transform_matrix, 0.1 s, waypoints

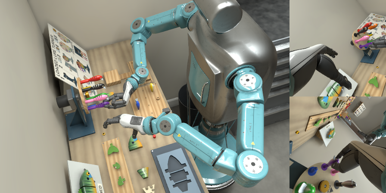R 562 -32 175, 100 0 1, -1 100 9, 5, tips 16 34 124, 16 62 126, 7 45 63. L 536 186 264, 45 -25 -86, -74 43 -51, 96, tips 15 12 123, 21 -106 124, 4 -106 125. Base. Camera 550 783 1182, -13 -61 -78, -95 29 -8
right matrix: 0.013 -0.006 1.000 0.562 0.093 0.996 0.005 -0.032 -0.996 0.093 0.014 0.175; gripper: 0.005; thumb: 0.016 0.034 0.124; index: 0.016 0.062 0.126; middle: 0.007 0.045 0.063
left matrix: -0.500 -0.739 0.451 0.536 -0.866 0.435 -0.248 0.186 -0.013 -0.514 -0.858 0.264; gripper: 0.096; thumb: 0.015 0.012 0.123; index: 0.021 -0.106 0.124; middle: 0.004 -0.106 0.125
base: 0.000 0.000 0.000

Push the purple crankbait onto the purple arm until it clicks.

right matrix: 0.008 -0.004 1.000 0.558 0.087 0.996 0.003 -0.032 -0.996 0.087 0.008 0.175; thumb: 0.016 0.033 0.124; index: 0.016 0.062 0.125
left matrix: -0.501 -0.740 0.448 0.535 -0.865 0.437 -0.246 0.186 -0.014 -0.511 -0.860 0.264
